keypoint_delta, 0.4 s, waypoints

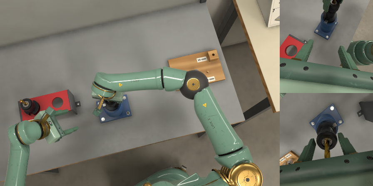R -128 1237 303, -1 100 1, -99 -1 16, 59. L -275 1197 211, 54 77 35, 53 1 -85, 66. Camera 2240, -1 97 26, 100 1 0

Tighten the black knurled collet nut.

R500500500482501499517501500 L500500500
